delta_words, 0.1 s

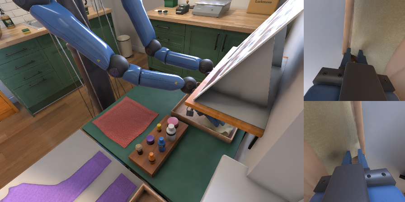R 266 571 451, 61 65 -47, 51 -76 -40, 23. L 381 574 605, 61 65 -46, -51 76 40, 24. Base. Camera 608, -5 68 74, 100 7 0

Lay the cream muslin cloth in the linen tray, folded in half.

R left 4 down 8 away 4 L left 4 down 7 away 2 B500500500
